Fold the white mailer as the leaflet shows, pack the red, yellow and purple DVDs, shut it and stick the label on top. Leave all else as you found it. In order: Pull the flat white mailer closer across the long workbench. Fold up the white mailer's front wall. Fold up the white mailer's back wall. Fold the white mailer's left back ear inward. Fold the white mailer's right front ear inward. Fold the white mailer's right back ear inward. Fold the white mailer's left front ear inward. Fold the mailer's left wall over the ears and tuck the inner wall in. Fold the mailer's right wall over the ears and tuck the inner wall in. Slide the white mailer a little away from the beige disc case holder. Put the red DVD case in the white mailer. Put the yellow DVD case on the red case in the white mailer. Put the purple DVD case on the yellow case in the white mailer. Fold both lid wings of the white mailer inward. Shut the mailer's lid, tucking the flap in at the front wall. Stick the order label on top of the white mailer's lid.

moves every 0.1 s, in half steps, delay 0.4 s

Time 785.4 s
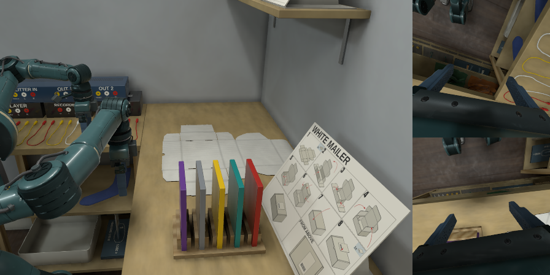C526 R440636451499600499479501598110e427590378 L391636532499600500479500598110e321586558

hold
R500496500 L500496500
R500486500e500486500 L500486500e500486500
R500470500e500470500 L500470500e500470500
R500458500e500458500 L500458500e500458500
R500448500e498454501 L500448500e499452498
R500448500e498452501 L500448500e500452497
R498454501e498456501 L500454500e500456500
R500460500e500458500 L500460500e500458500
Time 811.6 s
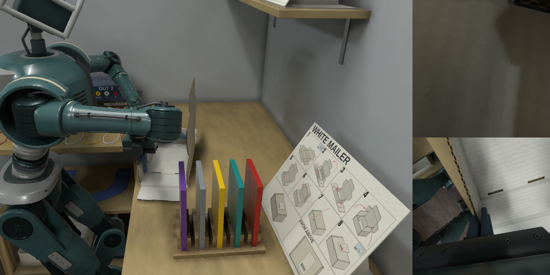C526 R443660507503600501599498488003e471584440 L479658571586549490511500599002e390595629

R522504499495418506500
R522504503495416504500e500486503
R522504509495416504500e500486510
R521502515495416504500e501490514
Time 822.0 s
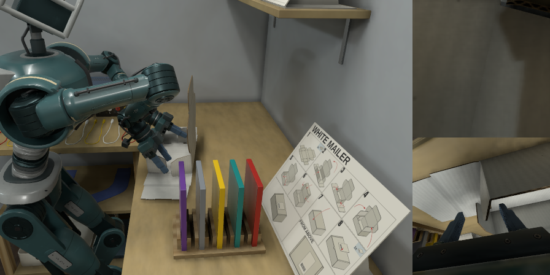C526 R465656508555584498503500600073e468565458 L479657573588545490512500599002e388595629

R503504510498500491500
R502504509500500493478
R502504509500500493500
R500506507500500493477
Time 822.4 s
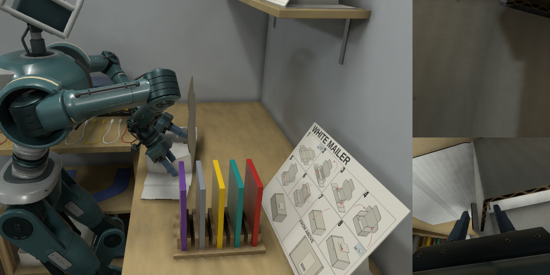C526 R472661509557582498503500600047e469568458 L479657573588545490512500599002e388595629

R498508507500500493500
hold
R497510500499502496500
hold
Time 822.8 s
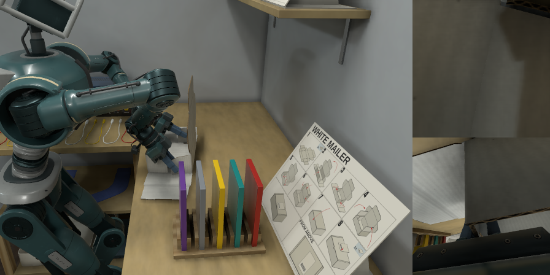C526 R473661510561579498503500600016e468569462 L479657573588546490512500599002e388595629

hold
R490510483499502496500 L496508488
R479510465499504496500 L489508471498498491500
R470510450499504496500 L482508456498498491500
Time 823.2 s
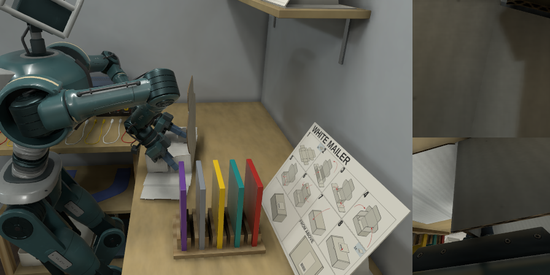C526 R473661512563578498503500600003e468569463 L479657573589545489512500599002e388595629

R468512444499504496500 L480508450498498491500
R471512447499504496500 L480508453498498491500
R475512453 L483506460498496491513
R485510469500502493500 L491500472500490497500
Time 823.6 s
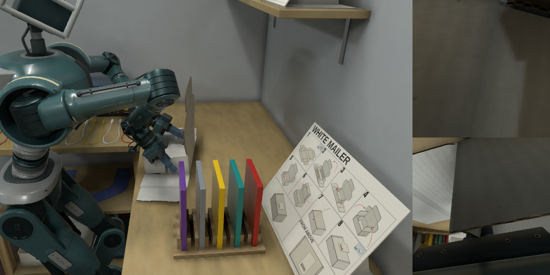C526 R470661508562578497505500600003e468569462 L478657569588545488514500599002e389596629

L497490482503484508523
R500510497500500493500 L500472493507490522500e534472495
R500510497 L497454502509502536520
L490446507514516542500
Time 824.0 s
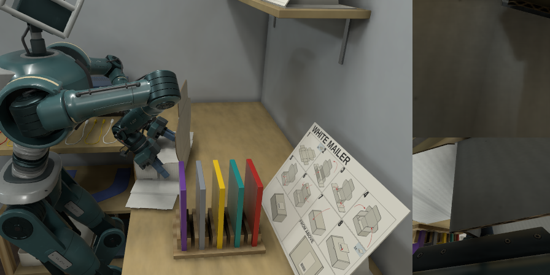C526 R465661500562579495507500600003e469569458 L474657560588546486515501599007e392599627

L484446509514526542519
L481456514517536532500
L474468522519546523516
L470480530522554513500
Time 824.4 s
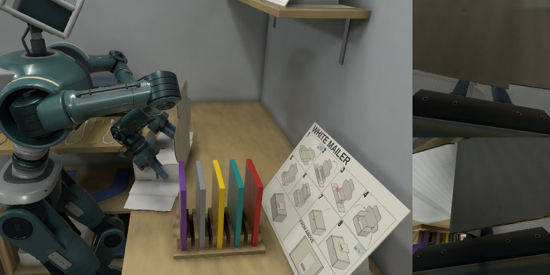C526 R464661498562579495507500600003e469569458 L473650559577563492512498599043e398594626

L469484533521556505513
L468490531520556500500
L467494529519558496515
L469498528518558491500
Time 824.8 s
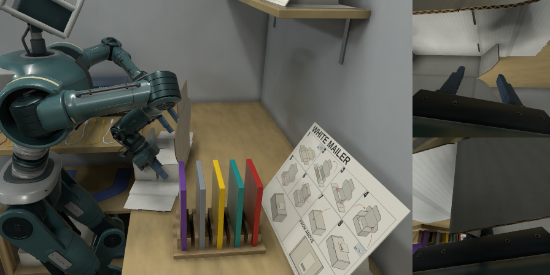C526 R464661498562579495507500600003e469569458 L468642562558580483540491591069e393580629

L467502527517558490515
L466506525516558488500
L467510522514558485509
L474524522512552483500
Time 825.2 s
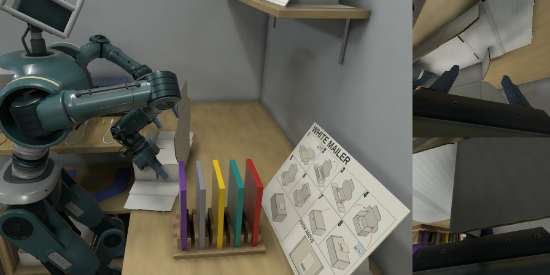C526 R464661498562579495507500600003e469569458 L461640569548583472573479566092e380578632

L483542520512542483500
L501556512508528491500
L522560503504514499500
Re498514514 L548544491503508508500e589486499
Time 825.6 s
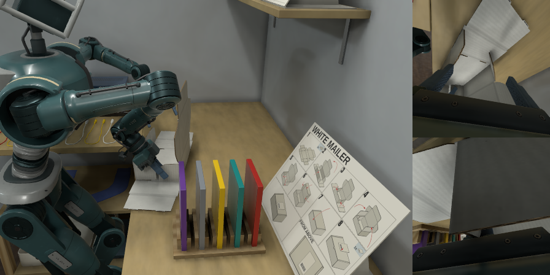C526 R464661498562579495507500600003e469569458 L454641574542582462590467529110e369581632

L565524487504508515500
L554514482504514529500
L529520481505520544494
L509522471505522546500
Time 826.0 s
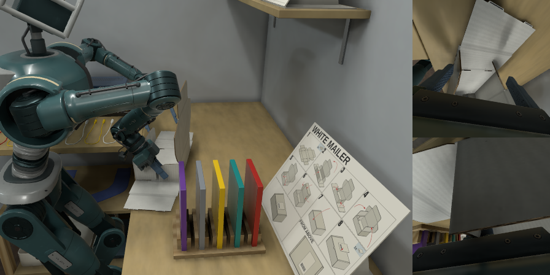C526 R464661498562579495507500600003e469569458 L456653576539582458592462511110e370582632

L497520460507518540479
L488514444512510523500e572486466
L484512435519504509485e559474466
Re498506517 L484518428530500500500e570468453
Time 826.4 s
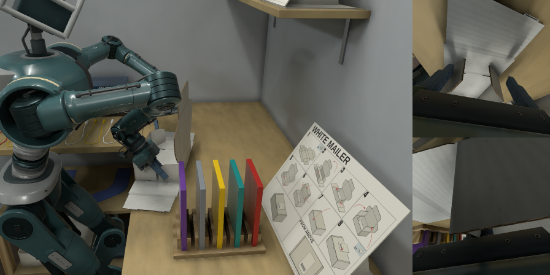C526 R464661498561579494509501600003e469570457 L465656572513590458599486499105e393578629

R502504499 L489526428538500497500e578480444
R504474505484498492500 L495520439520500497500e553504464
R503438510466498495500 L494512455497500500500
R501412522453500500500 L497498475477498499500
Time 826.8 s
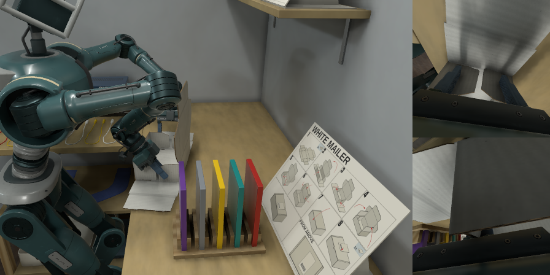C526 R464661498561579495508500600003e469570458 L463659560497594467600501492080e410575622

R500406527450500503500 L499490488467500502500
R501408532450500503500 L502486496460500503500
R500410537448500504500 L503484500457500502500
R501412544447498502500 L501484502457500502500
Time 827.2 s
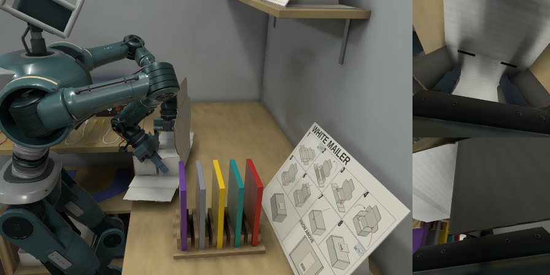C526 R464653499563576484507514599003e467565462 L462662549498597477600501492080e421575614

R503418550447498502500 L502484503455500503500
R503426555447498502500 L501486502455500503500
R503436555450498503500 L502486506458498504490
R500468527473496500500 L501474534476498505500
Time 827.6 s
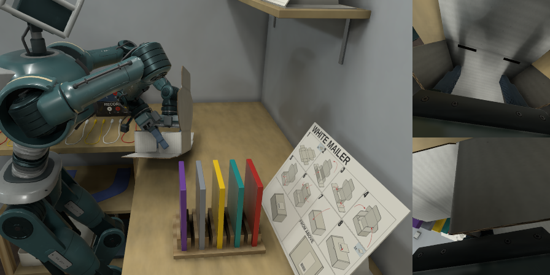C526 R465634506560568459507547588003e461555472 L462659548496587450600500493080e412581621

R498506491500496497500e493488500 L501458569499496506490e466476518
R499538461522498496500e513482468 L502446586519490509490e464454519
R497554452532498496500 L499448586527486513477e465458516
R498562454532500496500 L498464574526478518500e474466512
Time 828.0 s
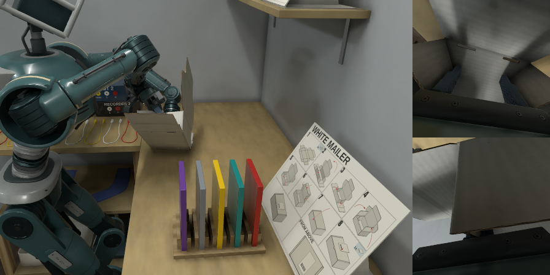C526 R466620517559554439505572569003e452553486 L462656549495567426600500493076e404590624

R497564460532500496500 L498482561524472522483
R499560466529500496500 L496494552523466525500
R500556470526500495500 L499496548522464526494
R499552476523500498500 L499494546518462524500
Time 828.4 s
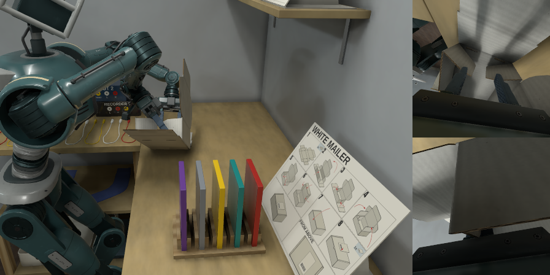C526 R465628510561563452506557582003e454550481 L462645567496576435600507502052e397584628

R499550478522500496500 L500494547517460522494
R500548483520500497500 L501496549514460522500
R499546486518502497500 L504498549512460523494
R500544487518502497500 L508498554511458522500
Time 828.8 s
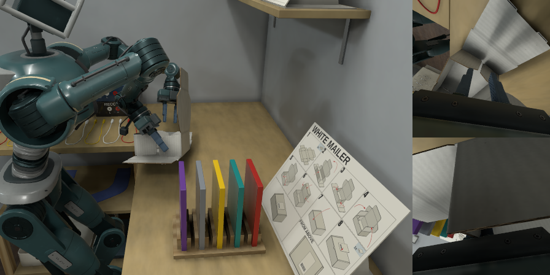C526 R465640503562572468506536593003e460552472 L461643577496585447593522528034e394579629

R500544487518500497500 L508498558511458522495e497486500
R500542490518500497500 L510500560510458520500
R501540492516500498500 L512500560510456520496
R501536494513500498500 L513506555507456520500
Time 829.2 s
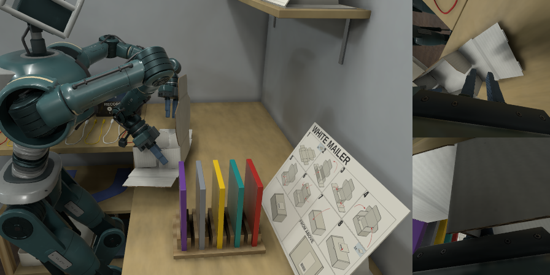C526 R464650500562576480507520598003e463557467 L461642588496589454576532556021e392578630

R501530494510500497500 L513512548503456520500
R500520497506502498500 L511530532497458520500
R500512497502502496500 L509548518493458520500
R502510499501500494500 L505576504489464518500
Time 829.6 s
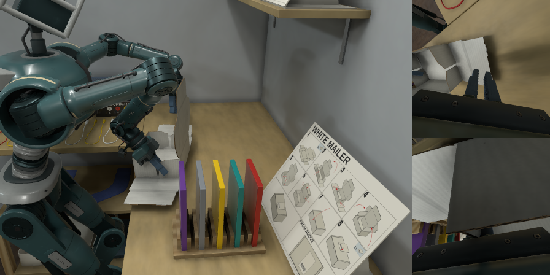C526 R464658498563577492507505600003e466562464 L463642600497591460549536579013e392576629

L506594491489472516500e533530491
L501570467492484509500e524520492
R500508497 L498530444494494502500
L495504454
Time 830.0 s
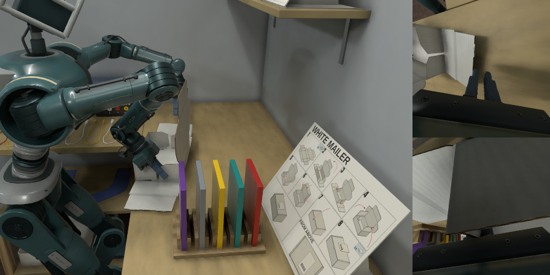C526 R464661498562578495508500600003e467565462 L465648606497590457521543588013e395578629

L497498480
L500498497
hold
L500496497498500501510
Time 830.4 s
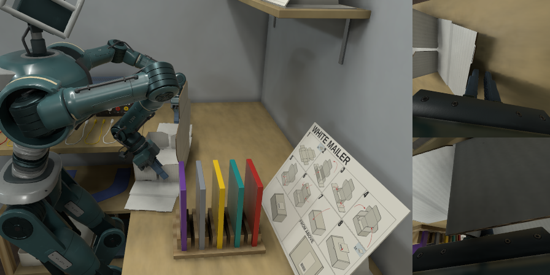C526 R464661498561579495507500600003e468565461 L466661600496587451506550587013e399582627

L499470488496500501500
L499440478493500500524
L498432467490500500500
L499446461487500502519
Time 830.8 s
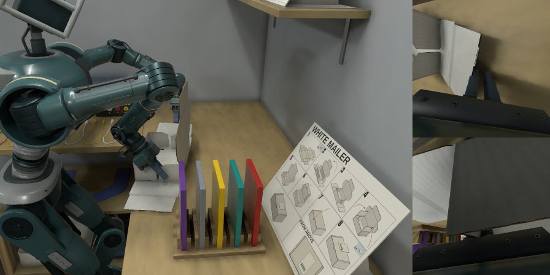C526 R464661498561579495508500600003e468565461 L465661597497587450506550586012e399582627

L496466458484500502500
L498480457481500501519e502498499
L497496460478500501500
L499510461477500502518
